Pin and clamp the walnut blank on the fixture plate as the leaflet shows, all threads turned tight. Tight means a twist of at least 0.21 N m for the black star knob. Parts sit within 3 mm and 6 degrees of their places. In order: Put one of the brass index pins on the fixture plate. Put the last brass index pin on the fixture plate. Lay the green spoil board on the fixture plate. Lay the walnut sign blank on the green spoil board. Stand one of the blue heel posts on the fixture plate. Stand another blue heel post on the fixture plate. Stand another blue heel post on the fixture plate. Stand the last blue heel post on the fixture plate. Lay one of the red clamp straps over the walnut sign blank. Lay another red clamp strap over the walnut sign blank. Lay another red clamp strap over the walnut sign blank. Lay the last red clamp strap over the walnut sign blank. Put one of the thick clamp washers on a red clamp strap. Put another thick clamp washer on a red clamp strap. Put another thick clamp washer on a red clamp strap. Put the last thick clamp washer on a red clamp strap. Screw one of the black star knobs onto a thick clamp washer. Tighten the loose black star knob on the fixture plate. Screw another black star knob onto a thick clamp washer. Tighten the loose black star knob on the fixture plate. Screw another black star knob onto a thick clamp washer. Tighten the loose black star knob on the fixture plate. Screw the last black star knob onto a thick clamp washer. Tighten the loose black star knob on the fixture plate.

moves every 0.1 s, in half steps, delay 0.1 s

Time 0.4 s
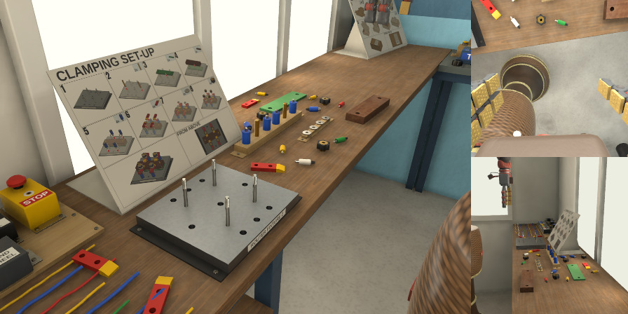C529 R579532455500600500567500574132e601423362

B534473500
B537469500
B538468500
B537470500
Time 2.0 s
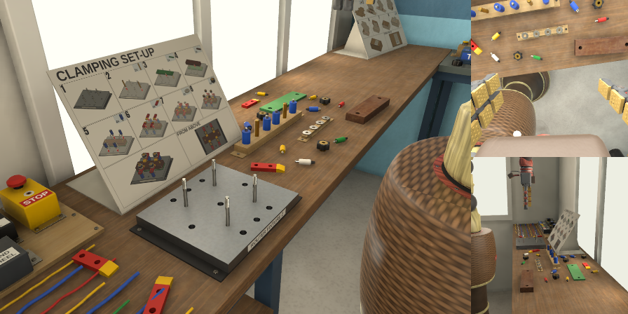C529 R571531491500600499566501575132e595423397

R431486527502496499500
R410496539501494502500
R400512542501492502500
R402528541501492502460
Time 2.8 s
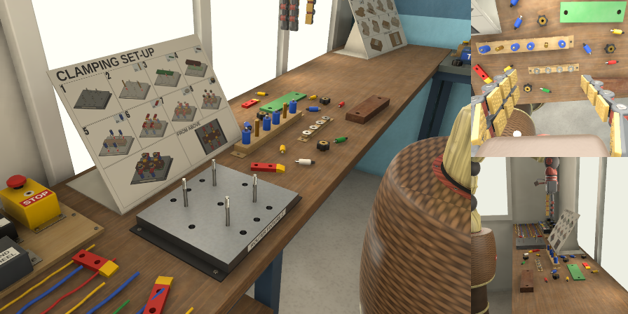C529 R539548505501600499560500580083e580433419

R483616506501498502460
R486616504503498501460
R492612502503498501463
R497602499
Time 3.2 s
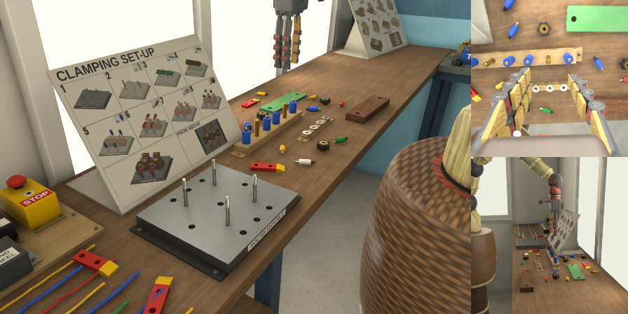C529 R536569507501600499559500581051e575440427

R501580497
R503558497
R503534497
R502516495
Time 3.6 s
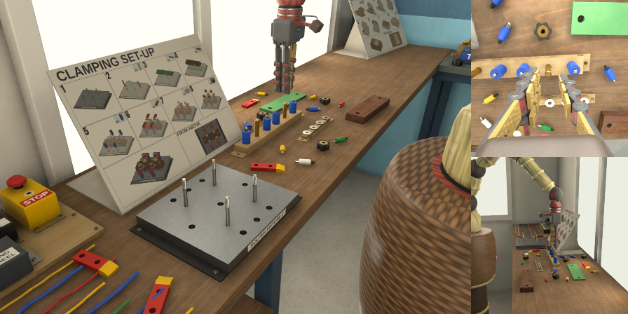C529 R535587507501600500559500581027e571448435

R501502497
R501498497
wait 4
R500494496
hold
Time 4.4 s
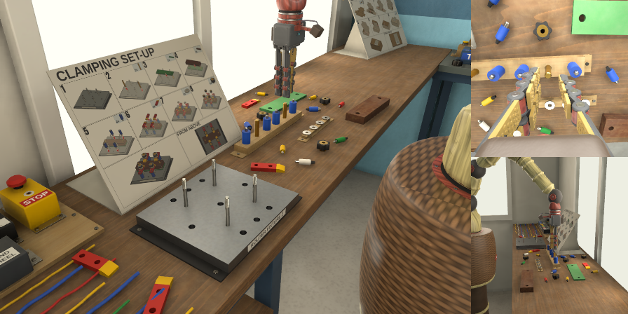C529 R535587507500600500559500581027e571448435

R500494496
hold
hold
R501502497
R500508496
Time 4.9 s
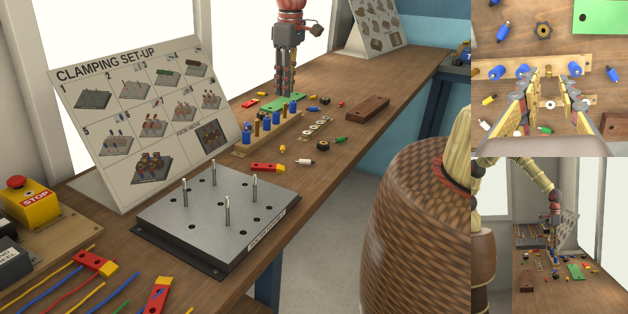C529 R535587506500600500559500581027e571448435

R500524496
R500536496
R501544497
R501540497
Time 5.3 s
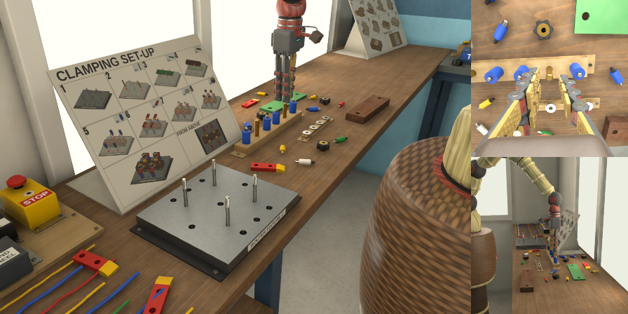C529 R535593506500600500559500581027e569452438

R501526497
R500510496
hold
hold
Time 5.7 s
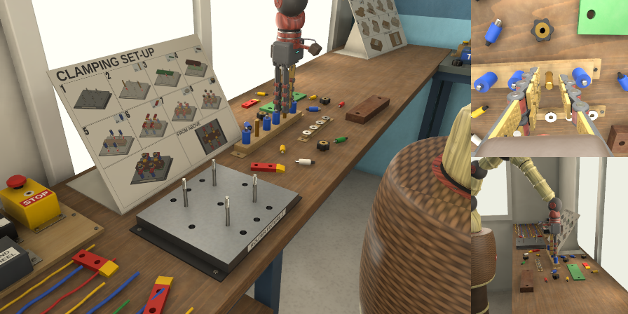C529 R535599506500600500559500581027e569454439

R501496497501500502473
hold
R501498497
hold
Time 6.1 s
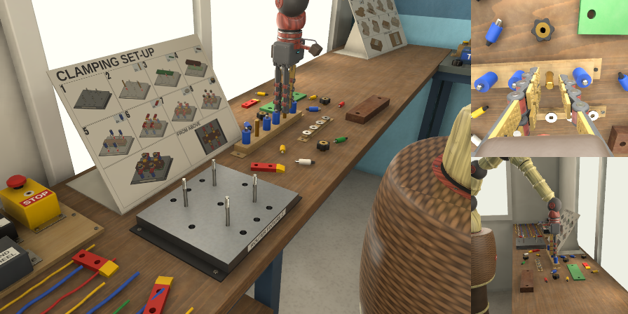C529 R535599506500600500559500581027e569454439

hold
hold
hold
hold
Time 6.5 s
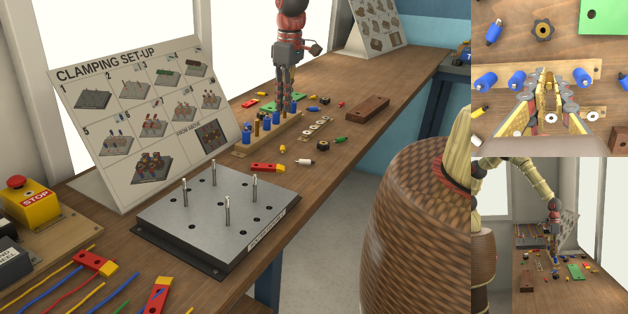C529 R535599506500600500559500581010e569454439

hold
hold
hold
hold
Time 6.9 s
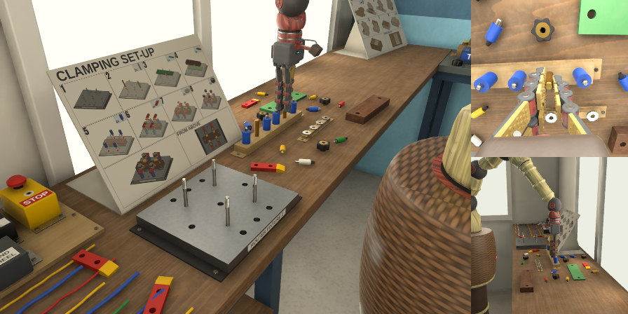C529 R535599506500600500559500581009e569454439

R499490498
R501480497
R501460497
R502444490
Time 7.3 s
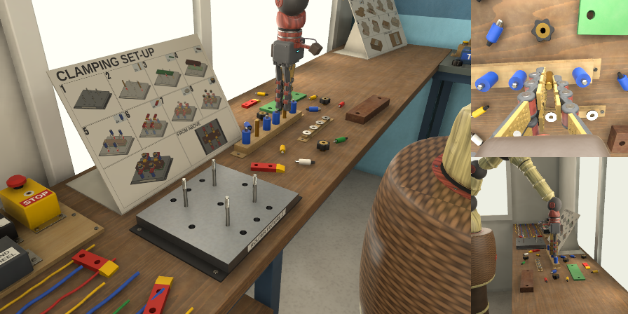C529 R535598506500600500559500581009e569453439

R508436461
R514446425
R510466394
R498486377
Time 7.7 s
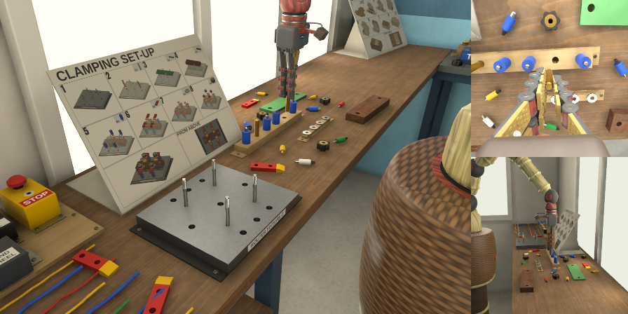C529 R538586496499600501559500581009e574442425

R479498373
R460500375
R448498378
R444498378
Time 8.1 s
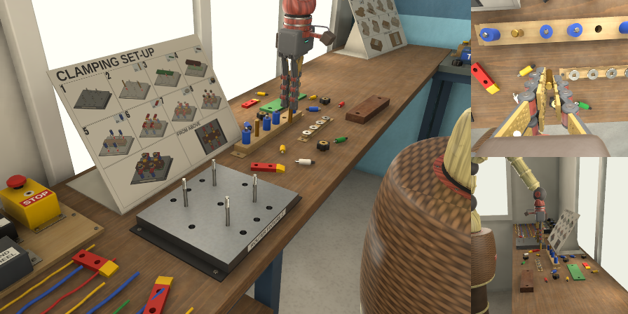C529 R533585469500600501559499581009e573436410

R440496380
R437496384
R437498384
R437500384
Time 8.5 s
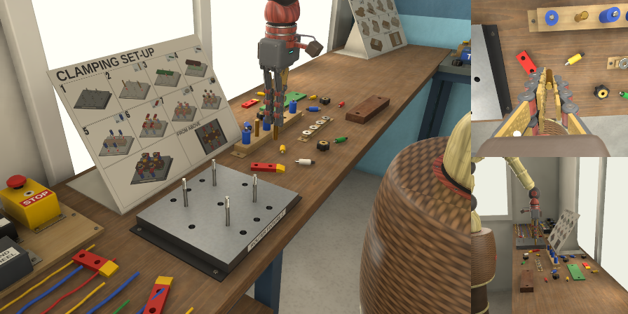C529 R520585444501600502559498581009e569433398

R437500388
R441502395
R454512415
R469522442
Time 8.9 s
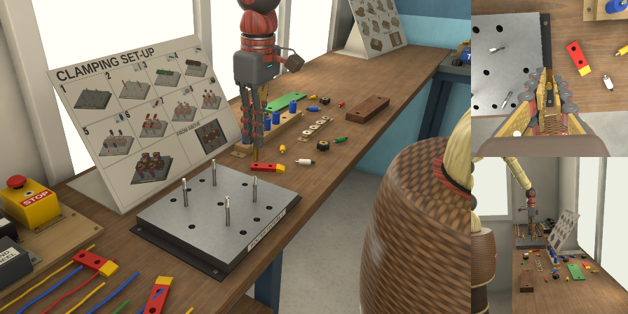C529 R509586423501600502559498581009e566433391

R482520471
R493512490496500502500
hold
hold
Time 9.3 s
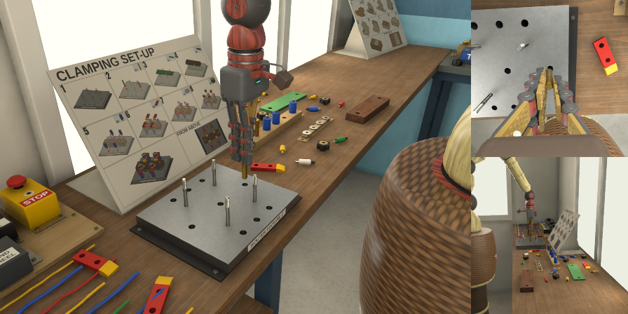C529 R505590415500600500559500581009e561435390

hold
hold
R502498499
hold
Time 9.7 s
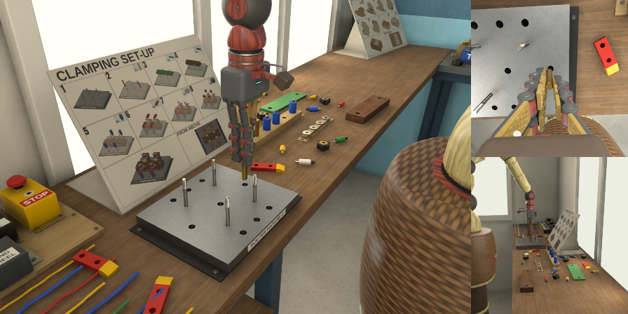C529 R505590415500600500559500581009e561435390

R503498503
hold
R505498502
hold
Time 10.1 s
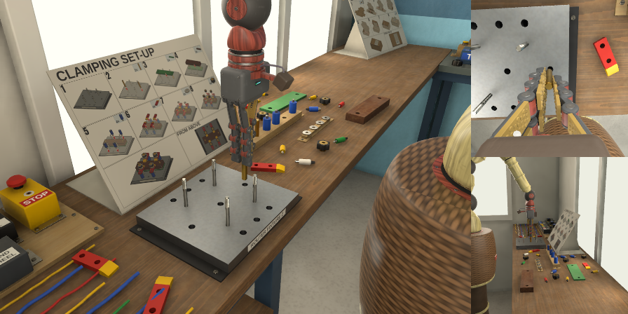C529 R505590415500600500559500581009e561435390

hold
R502496499
R502498499
R503504501
R503508503
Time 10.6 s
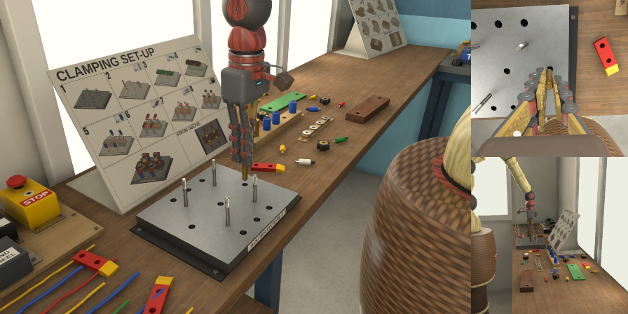C529 R505591415500600500559500581009e560435390

R503508503
R503508501
R503508501
R503508501
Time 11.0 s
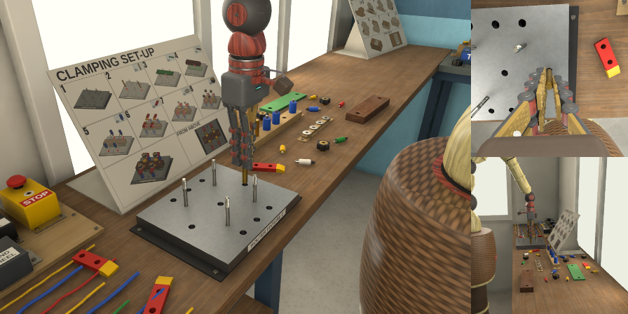C529 R505593416500600500559500581009e559436391

R503508501
R504508498
R502508499
R502508499
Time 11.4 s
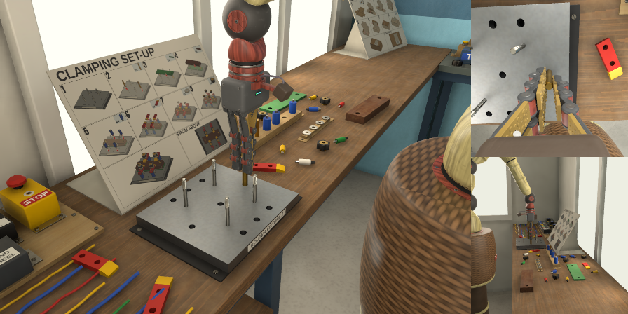C529 R505595416500600500559500581009e557438392

R503508501
R503508501
R503508501
R502508499
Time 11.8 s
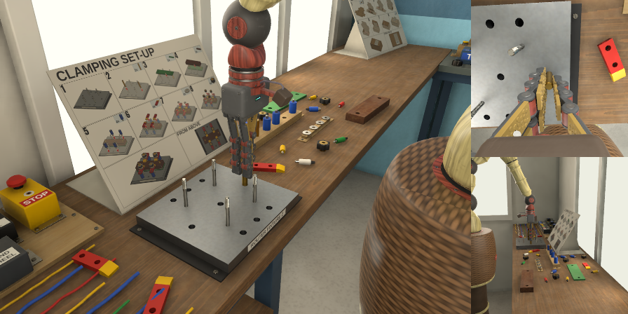C529 R505598416500600500559500581009e556439393

R502504499
R504504498
R504504500498500501500
hold
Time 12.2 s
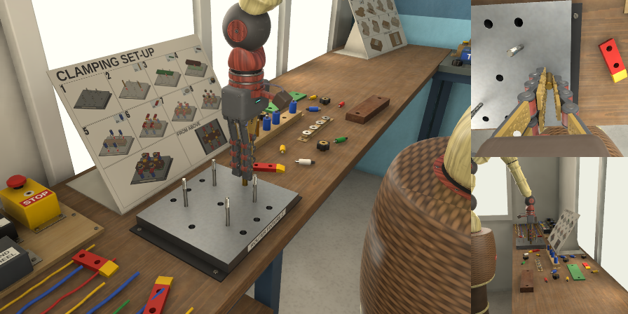C529 R505599416500600500559500581009e555440393

hold
hold
R504502498500500500513
R504498498
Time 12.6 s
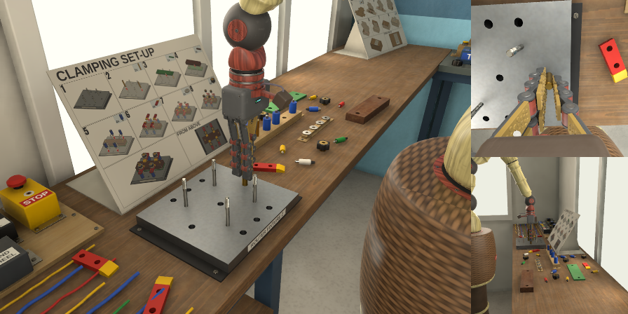C529 R505599416500600499559501581009e555440393

hold
hold
hold
hold
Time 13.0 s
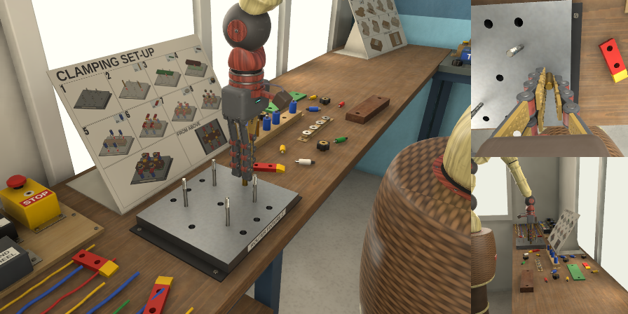C529 R505599416500600499559500581013e555440393

R503496501
hold
hold
hold
R502492499
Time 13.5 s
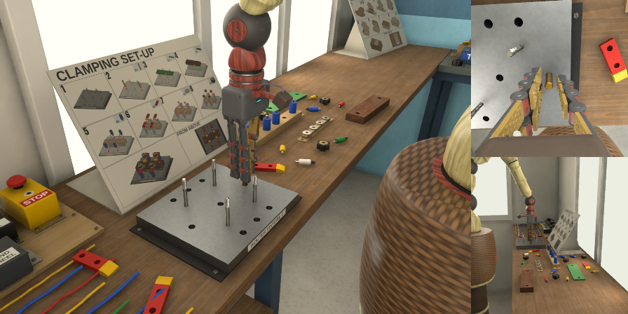C529 R505599416500600499559501581022e555440393

R503484501
R504468500
R504450505500500500505
R505436526
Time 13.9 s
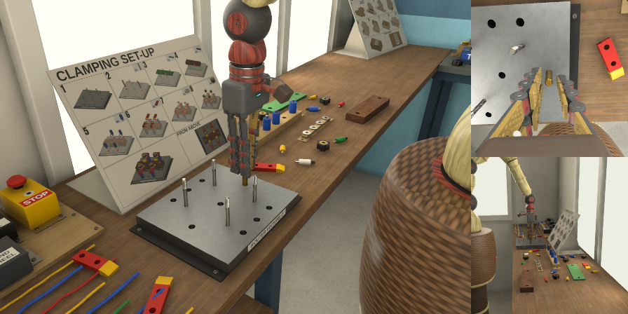C529 R505593416500600499559501581022e559436391

R512434554
R515448585
R520466605
R521484616502500499500
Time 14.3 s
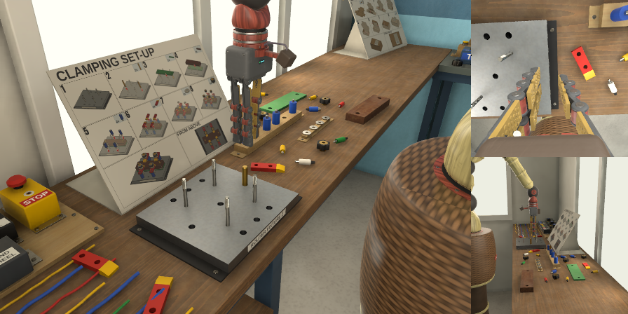C529 R508582432500600499559501581027e566433395

R521492618
R521496618
R521496618
R521502612
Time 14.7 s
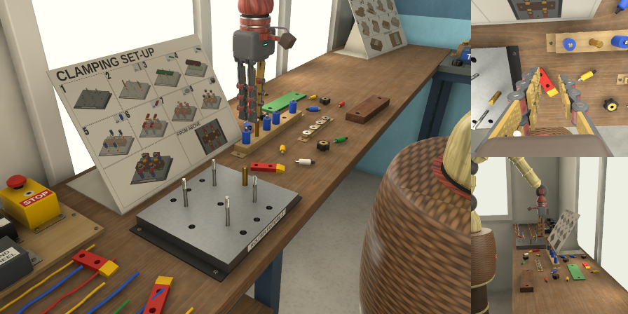C529 R511581457500600499559501581027e565437407

R518506602
R516516577
R511520552
R505518526
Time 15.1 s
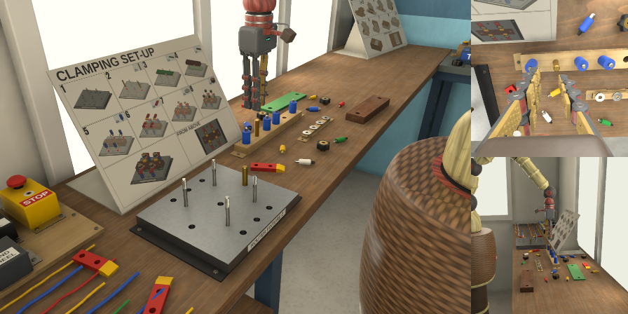C529 R513585474500600498559501581027e563442417

R502510508
R502504499
hold
hold
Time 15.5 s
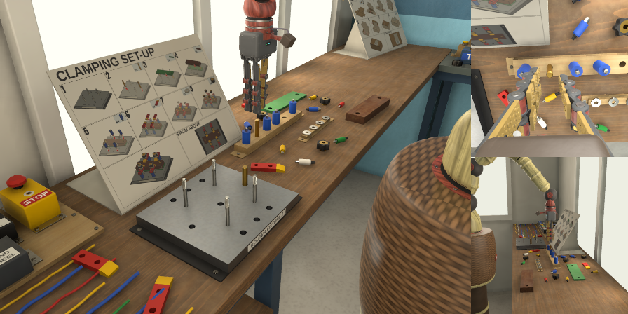C529 R514586476500600500559500581027e562443419

hold
hold
hold
R501496497
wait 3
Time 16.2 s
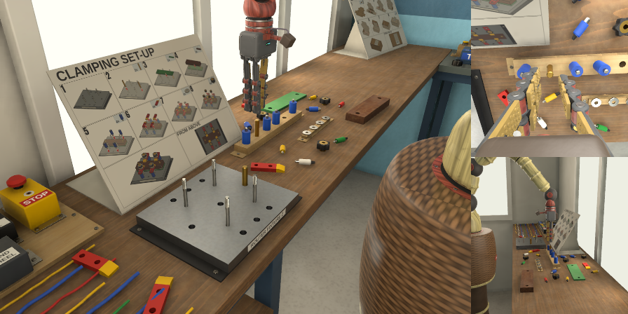C529 R513586475500600500559500581027e562443418

R502502499
R504510498
R504526498
R504538498
R502544499
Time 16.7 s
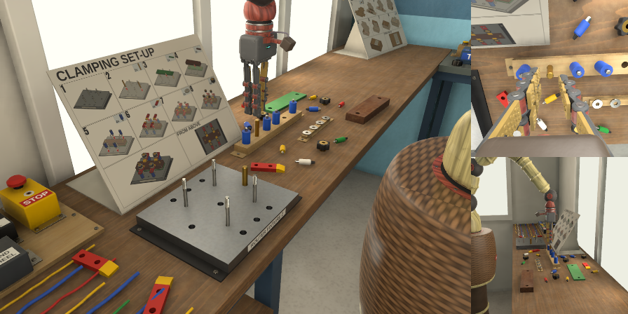C529 R514591475500600500559500581027e561445421

R502542499
R504528498
R504512498
hold
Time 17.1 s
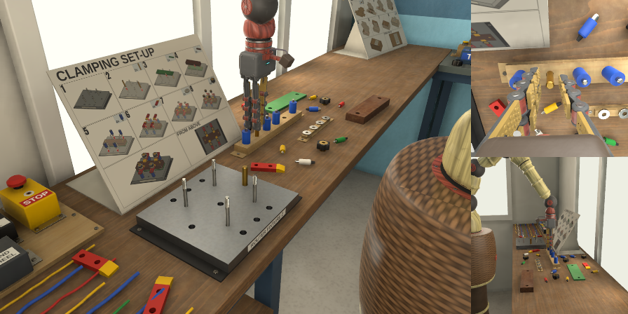C529 R514599475500600499559500581027e558449423

hold
R502498499500500500473
hold
hold
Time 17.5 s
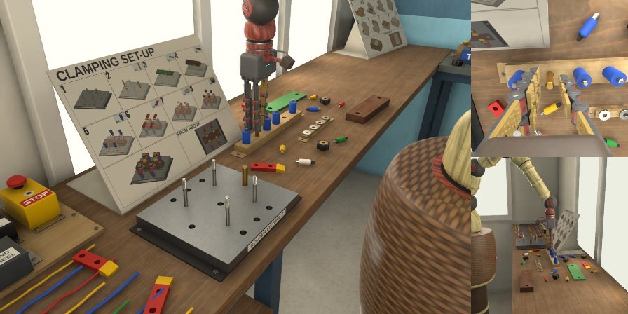C529 R514599475500600500559500581027e558449424

hold
hold
hold
hold
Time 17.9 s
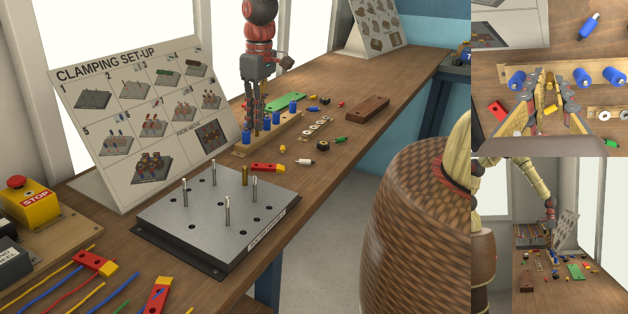C529 R514599475500600500559500581010e558449424

hold
hold
hold
hold
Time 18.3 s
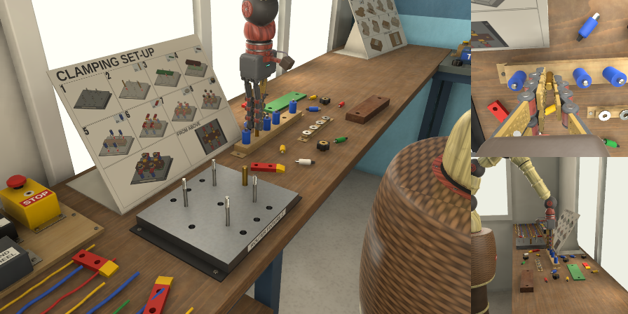C529 R514599475500600500559500581009e558449424

hold
R502490499
R502480499
R501458497
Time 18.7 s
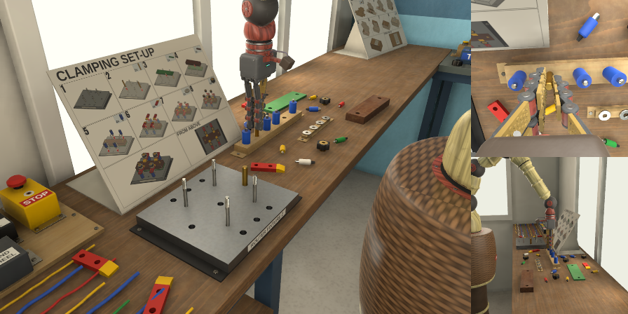C529 R514599475500600500559500581009e558449423

R501436493
R499412474
R495404447
R492422411
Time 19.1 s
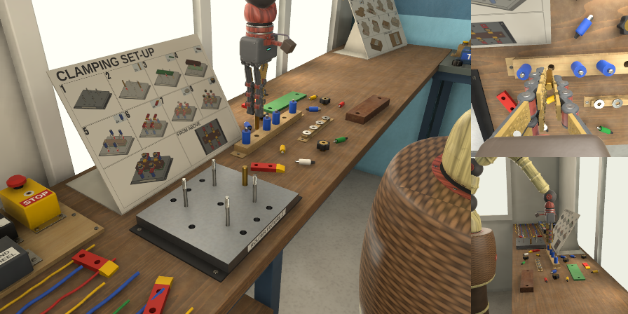C529 R514587473500600500559500581009e563442417

R487448387
R485474372
R482488370
R477498370
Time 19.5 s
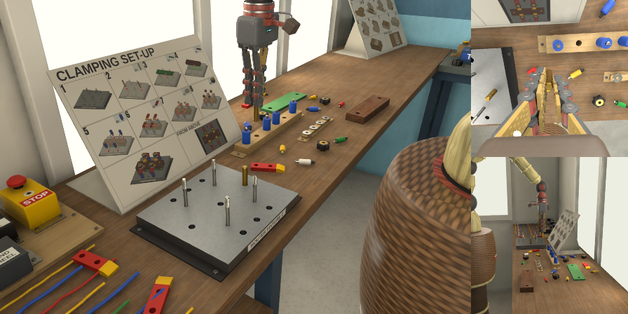C529 R511575452500600501559499581009e569433400

R472500372
R462500374
R455498378e479494464
R445498382
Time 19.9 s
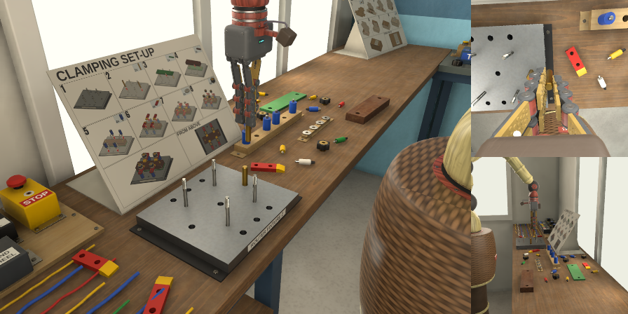C529 R505575425500600501559499581009e570430389

R436500386
R431506389
R430512391
R434532400
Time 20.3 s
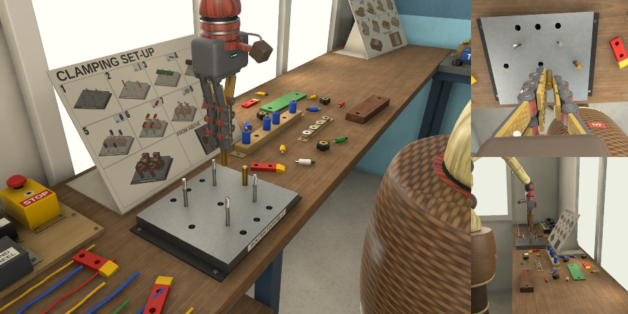C529 R493575400501600501559499581009e564430381

R444550416
R463560444
R483558473
R498540490
